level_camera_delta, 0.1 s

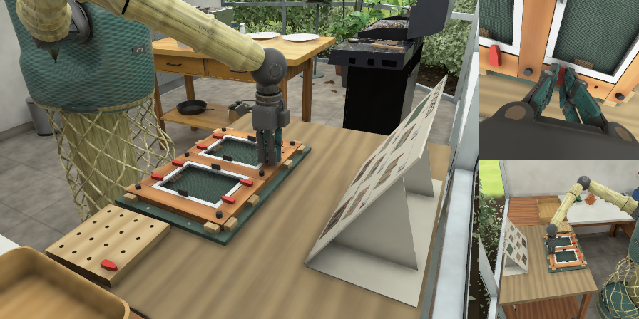R 54 436 814, 0 100 0, 52 0 85, 13. Base. Camera 493, -3 48 88, 100 5 0

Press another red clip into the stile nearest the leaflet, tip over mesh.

R500503500500500500487 B500500500
